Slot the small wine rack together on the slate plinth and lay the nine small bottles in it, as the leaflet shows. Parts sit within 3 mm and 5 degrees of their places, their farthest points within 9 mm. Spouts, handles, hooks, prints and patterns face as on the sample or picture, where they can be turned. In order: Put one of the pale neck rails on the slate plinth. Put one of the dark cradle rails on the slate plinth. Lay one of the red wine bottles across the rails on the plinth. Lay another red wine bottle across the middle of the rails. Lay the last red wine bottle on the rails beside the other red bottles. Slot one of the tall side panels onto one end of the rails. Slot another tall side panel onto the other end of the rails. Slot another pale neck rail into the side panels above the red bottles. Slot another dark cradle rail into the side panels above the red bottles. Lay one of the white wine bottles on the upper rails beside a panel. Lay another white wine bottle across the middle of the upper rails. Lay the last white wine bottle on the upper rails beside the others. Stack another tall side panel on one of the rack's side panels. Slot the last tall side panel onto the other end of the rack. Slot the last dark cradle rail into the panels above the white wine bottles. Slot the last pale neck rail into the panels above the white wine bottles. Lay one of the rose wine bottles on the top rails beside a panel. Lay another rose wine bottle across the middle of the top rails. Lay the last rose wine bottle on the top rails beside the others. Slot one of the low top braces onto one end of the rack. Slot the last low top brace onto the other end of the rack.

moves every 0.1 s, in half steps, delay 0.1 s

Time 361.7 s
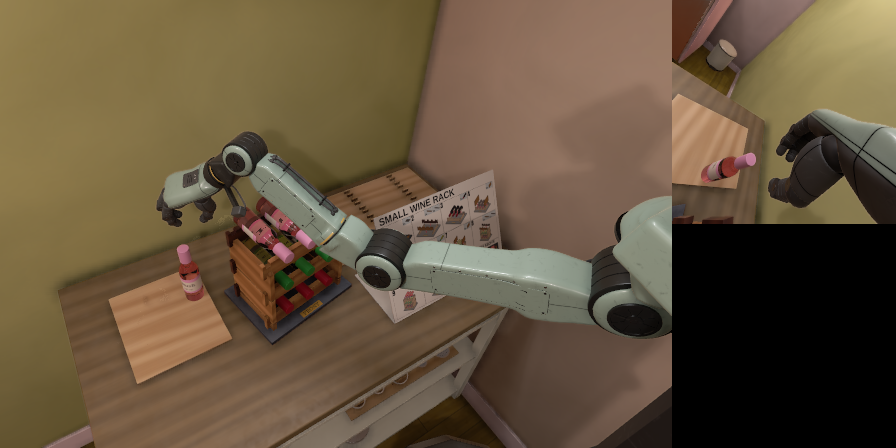C544 R421684439489594531401493487038t520528648i531584650m508585650r487548580e530665398

R467552487500514492500
R475544487499512493500
R485538492499508496500
R495532497
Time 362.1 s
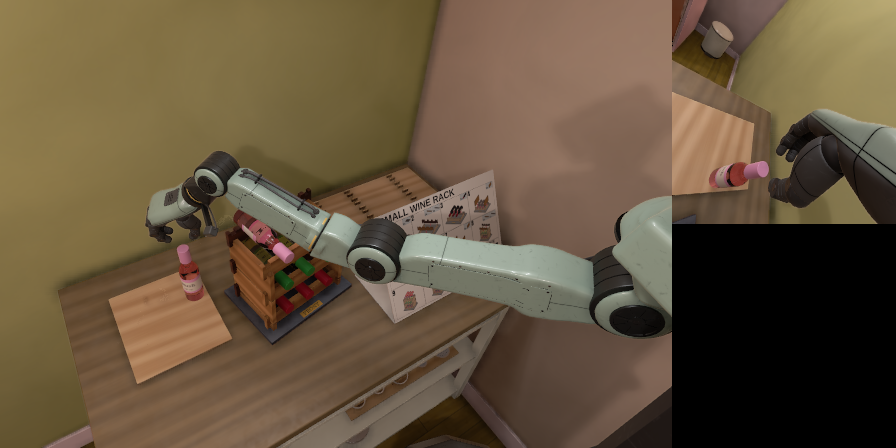C544 R415694436499595531400500498038t520528648i531584650m508585650r487548580e525655394

R500522500
hold
R500504500
hold
